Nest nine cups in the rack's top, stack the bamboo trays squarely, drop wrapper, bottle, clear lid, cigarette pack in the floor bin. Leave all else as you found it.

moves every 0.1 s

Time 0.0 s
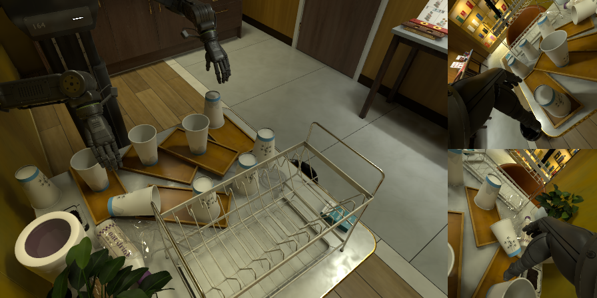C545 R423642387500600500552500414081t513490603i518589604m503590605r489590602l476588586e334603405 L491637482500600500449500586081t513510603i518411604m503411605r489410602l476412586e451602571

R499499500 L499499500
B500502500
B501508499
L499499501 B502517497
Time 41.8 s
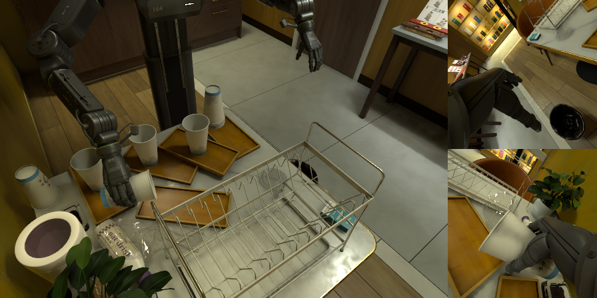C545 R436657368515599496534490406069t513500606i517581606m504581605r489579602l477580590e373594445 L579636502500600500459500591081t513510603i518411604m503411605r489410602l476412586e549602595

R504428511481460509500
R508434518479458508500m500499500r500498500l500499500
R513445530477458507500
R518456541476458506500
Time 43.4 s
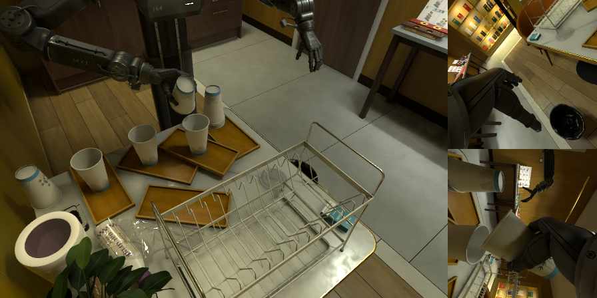C545 R471627437566553447571479567060t513503605i518576606m504576605r489575602l477575592e356583450 L579636502500600500459500591081t513510603i518411604m503411605r489410602l476412586e549602595

R533503570477472487500t500510500l500499500
R533503569478472486500
R532503567479474484500i500494500m500498500l500498501
R529503562481476484500
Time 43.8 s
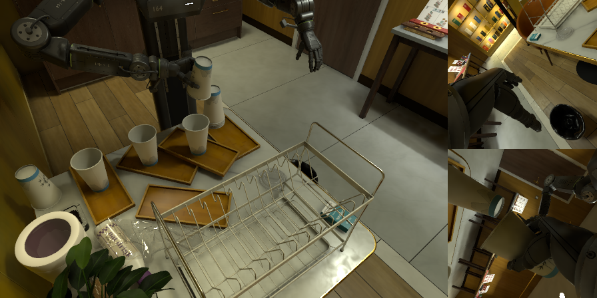C545 R483627460588528461543491590059t513504605i518575606m504575605r489574602l477575592e367589446 L579636502500600500459500591081t513510603i518411604m503411605r489410602l476412586e549602595

R523506550486481487500
R516508535490487491500t500510500i500494500l500501500
R508507520495493495500
Rt499510499m500498500
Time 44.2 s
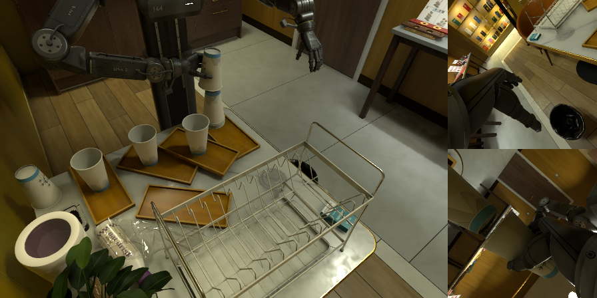C545 R490629474596512475526500597058t513505605i518574606m504574605r489573602l477575592e376595444 L579636502500600500459500591081t513510603i518411604m503411605r489410602l476412586e549602595

R500501503l500499500
Rt499508500i500496500m500499500
Rt499505500i500497500l501500500
Rt499504500i500498500m500501500
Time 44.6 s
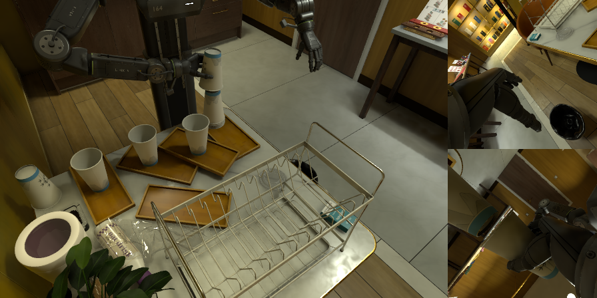C545 R491629475596511475525500597057t514504605i518574605m504574606r489573602l477574592e377595444 L579636502500600500459500591081t513510603i518411604m503411605r489410602l476412586e549602595

Rt499503500i500499500l500502499
Rt499501500i500499500
R500507501499499497500i499500500
R502518501499499494500t499501500
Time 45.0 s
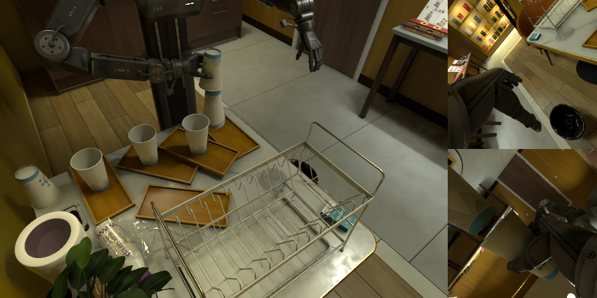C545 R491630475596510476524500597059t513503605i518575605m504575606r489572602l477573592e377595444 L579636502500600500459500591081t513510603i518411604m503411605r489410602l476412586e549602595

R503533501499499493500
R501544500t499501500i501499500m500501500l499503499
R500551501e516522507
R499553501i501500500e518522508
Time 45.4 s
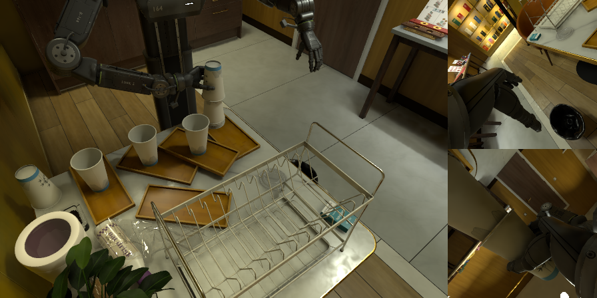C545 R492643475597504477523499597060t513502604i518575605m504575606r489572602l477574592e381602446 L579636502500600500459500591081t513510603i518411604m503411605r489410602l476412586e549602595

R499550501e518520508
R498544500l500501500e516518509
R498536501e513515508
R498529500t501502500l500501500
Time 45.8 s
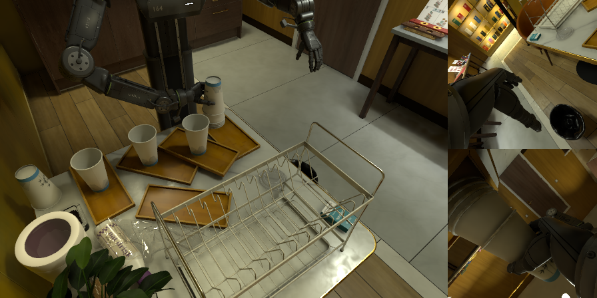C545 R492658475597504477523499597064t511500604i518577605m504576606r489573602l477575592e387609449 L579636502500600500459500591081t513510603i518411604m503411605r489410602l476412586e549602595

R499520500t503507501i499497501m500499500r501500500
Rt504513501i499494501m500498500
R499505500t505517501i500491501m500496500
Ri500491500r500499500l500499500
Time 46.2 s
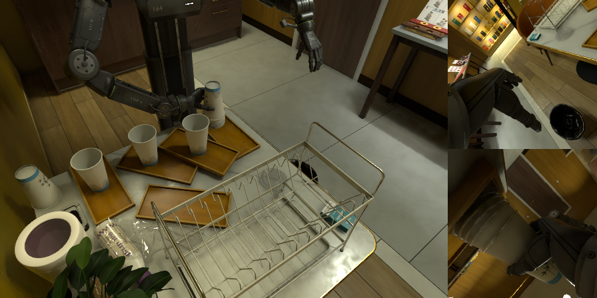C545 R492664475597504476524500597067t511498604i518578605m504576606r490575602l477577591e389611450 L579636502500600500459500591081t513510603i518411604m503411605r489410602l476412586e549602595

Rm500497499
hold
Rt502513501i500494501m500498500
R498499501t500504500i500499500m500499500r500499500l500500501
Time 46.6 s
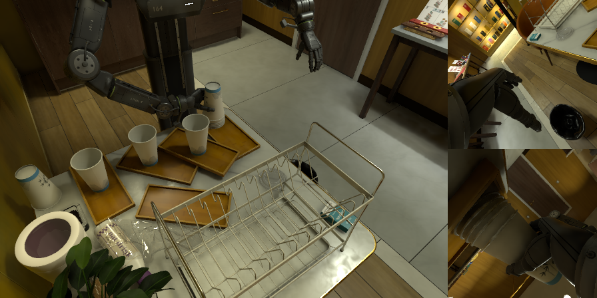C545 R492664475597504476524500597067t512498604i518578605m504576605r489575602l477577591e389611450 L579636502500600500459500591081t513510603i518411604m503411605r489410602l476412586e549602595

Rt499500500i500501500m500501500r500501500l500501500
R497499501t500498500i500501500m500501500r500502500l500502499
R495499502t500497500i500501500m500502500r500502500l500501500
R486498504t500498500i500501500m500502500r500503500l500502499
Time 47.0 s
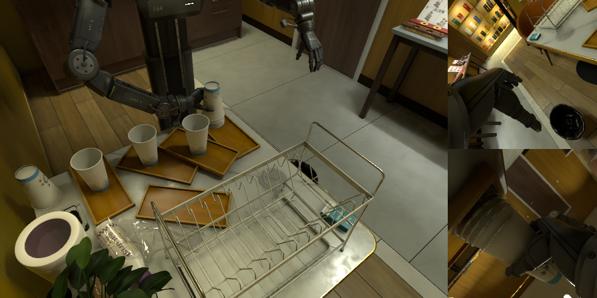C545 R491664475597504476524500597073t512495604i518581605m504578605r489577602l477579590e388611450 L579636502500600500459500591081t513510603i518411604m503411605r489410602l476412586e549602595

R476497506t500495500i500505500m500507500r500508500l500507497
R462496509t500492498i500510499m500512500r500510500l500509495
R454495512t501488495i500513495m500516496r500516496l500510494
R456495512i500510495m500513495r500514495l500510493
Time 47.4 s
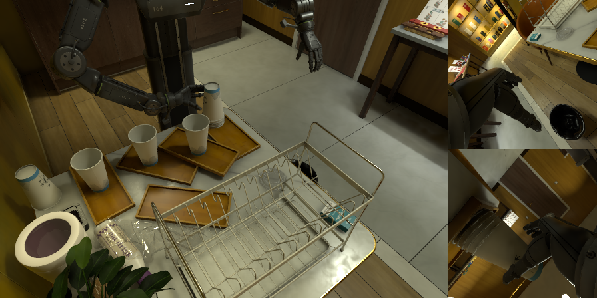C545 R478663478597505476524499597081t512484601i518593603m503593603r489592600l477587586e379609452 L579636502500600500459500591081t513510603i518411604m503411605r489410602l476412586e549602595

R465495509i500505496m500507496
R479496505i500505497l499507495
Rl499503497
Ri500503498l499502498
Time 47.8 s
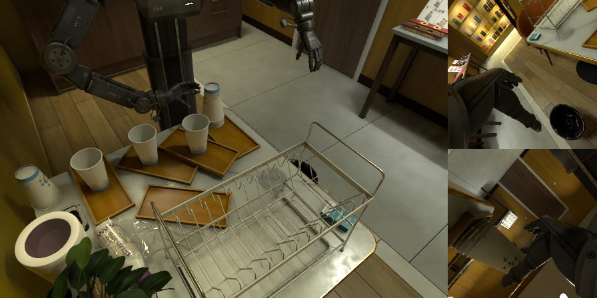C545 R471661480597504476524499597081t513482599i518595602m503597601r489598597l477594581e372606453 L579636502500600500459500591081t513510603i518411604m503411605r489410602l476412586e549602595

R499500501i500503498
hold
hold
Ri500503498
Ri500503498 B499499498
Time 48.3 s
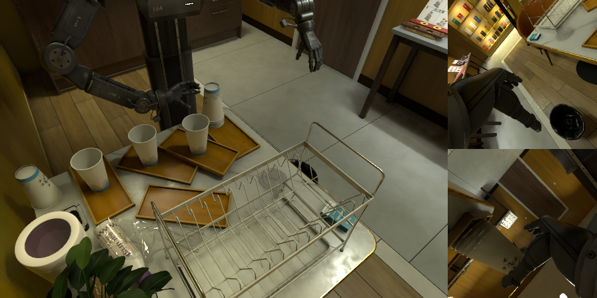C545 R471662480597504476524499597081t513481599i517594602m503597601r489598597l476595580e372606453 L579636502500600500459500591081t513510603i518411604m503411605r489410602l476412586e549602595

Ri500503498 B493496488
Ri500503497 B483491471
B474486454
B468483445
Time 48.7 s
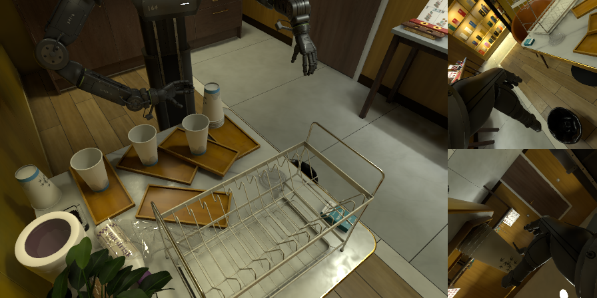C545 R461662482595505469531499595081t513481599i517594602m503597601r489598597l476595580e359606463 L570637496499600500466499594081t513510603i518411604m503411605r489410602l476412586e546602591

B468483444
B472486452
B481490466
hold
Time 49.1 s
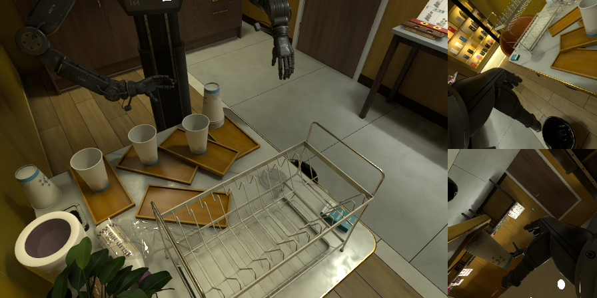C545 R440661490590504456544499590081t513481599i517594602m503597601r489598597l476595580e338606485 L549636488500600500480500598081t513510603i518411604m503411605r489410602l476412586e542602584

hold
hold
hold
hold
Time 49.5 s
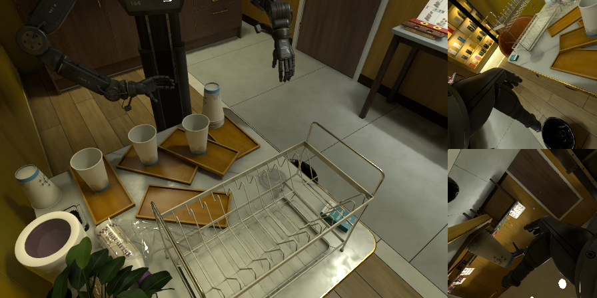C545 R441662489589504455545499589081t513481599i517594602m503597601r489598597l476595580e338606485 L551637486499600500480499598081t513510603i518411604m503411605r489410602l476412586e542602584

hold
hold
hold
hold
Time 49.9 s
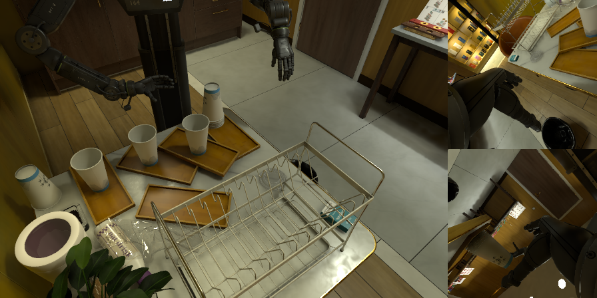C545 R440662489589504455545499589081t513481599i517594602m503597601r489598597l476595580e338606485 L550636487500600500480500598081t513510603i518411604m503411605r489410602l476412586e542602584

R499502501 L499502501
R499508501e500508500 L499507501e500508500
R499517501e500517500 L499516502e500517500
R499526501e501525500 L499525501e500525500
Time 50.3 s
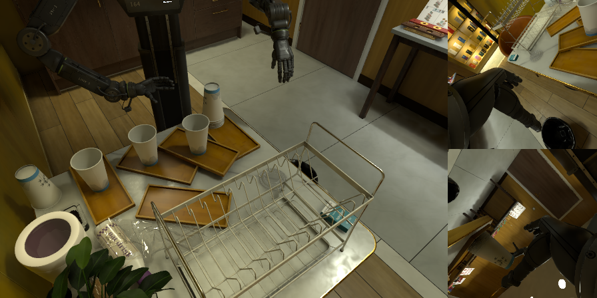C545 R440664489589504455545499590081t513481599i517594602m503597601r489598597l476595580e338608485 L550639487500600500480500598081t513510603i518411604m503411605r489410602l476412586e541604584

R499530500e502529500 L499530501e499528500
R499531501e502529501 L499531500e499528500
R499528501e501527501 L499527501e499527500
R499524501e500525500 L499524501e500525500
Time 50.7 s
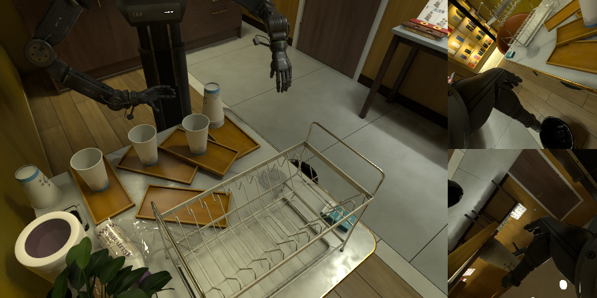C545 R440675489589504455545499590081t513481599i517594602m503597601r489598597l476595580e338618485 L550650487500600500480500598081t513510603i518411604m503411605r489410602l476412586e541614584

R500521501e499523499 L500521501e501524500
R500516500e497520499 L500516501e502521499
hold
hold
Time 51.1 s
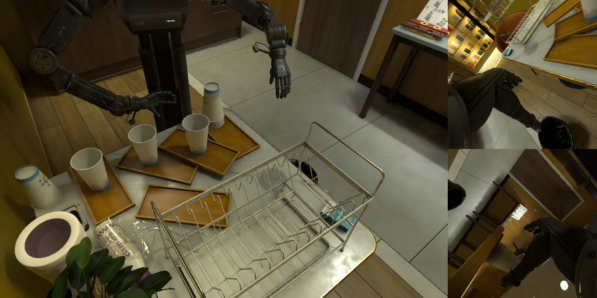C545 R440681489589504455545499589081t513481599i517594602m503597601r489598597l476595580e338625485 L550656487500600500480500598081t513510603i518411604m503411605r489410602l476412586e542621584

R499500501
hold
hold
hold
Re498502504
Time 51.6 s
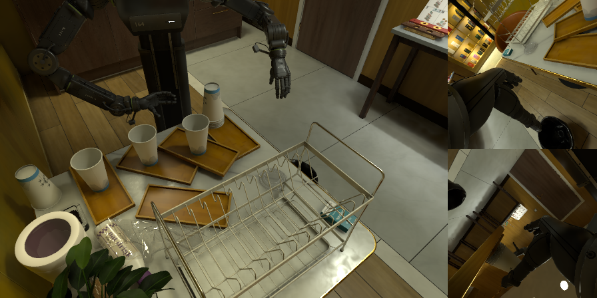C545 R440681489589504455545499590081t513481599i517594602m503597601r489598597l476595580e337625485 L550656487500600500480500598081t513510603i518411604m503411605r489410602l476412586e542621584

Re493508514
Re489513523
Re488516530
Re489516532
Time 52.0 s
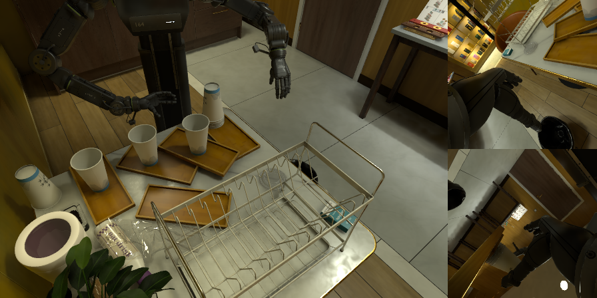C545 R441681489590504456544499590081t513481599i517594602m503597601r489598597l476595580e335629491 L550656487500600500480500598081t513510603i518411604m503411605r489410602l476412586e542622584

Re492516533
Re494516533
R498499499500501500500t500504502i500497501m500497502r500497502l500496503e494514531
R493492494502504502500t500506503m500496503r500495503l500495504e490504522
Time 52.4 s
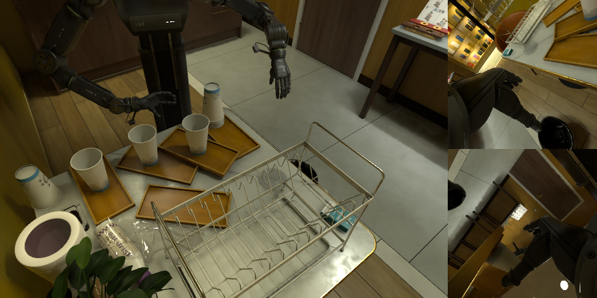C545 R440681489589504455545499589081t513483600i517591604m503596602r489597598l476593582e332634502 L550656487500600500480500598081t513510603i518411604m503411605r489410602l476412586e542621584

R487483486505507504500m500495503r500495503
R479470474509512506500t500502501m500499500r500496502
R474461465512516508500t500504501i501500500m500498501
R470454459514520508500t500501501i501503499
